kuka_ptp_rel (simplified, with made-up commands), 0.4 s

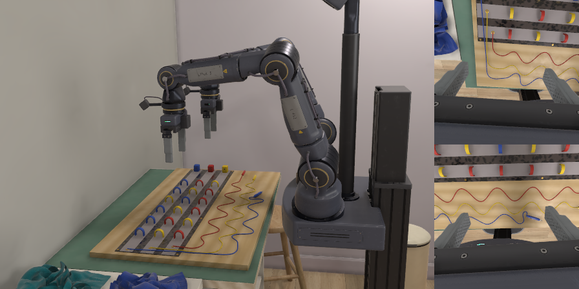R joints -10 26 27 86 -28 83 40, 441 -69 1093, 0 1 -100, 4 -100 -1, 110. L joints -6 18 0 81 -20 82 6, 475 256 1102, 1 -1 -100, -4 -100 1, 110. Torso joints 508. Base. Camera 64 1595 1478, 20 -95 -25, -98 -20 -3

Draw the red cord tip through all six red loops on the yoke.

R: PTP_REL {A1 11.64, A2 -7.01, A3 0.69, A4 10.03, A5 1.37, A6 -8.35, A7 -22.46}
R: GRIP(53.3)
L: PTP_REL {A1 5.30, A2 -2.47, A3 1.45, A4 6.70, A5 3.07, A6 -8.59, A7 -16.89}
L: GRIP(64.8)
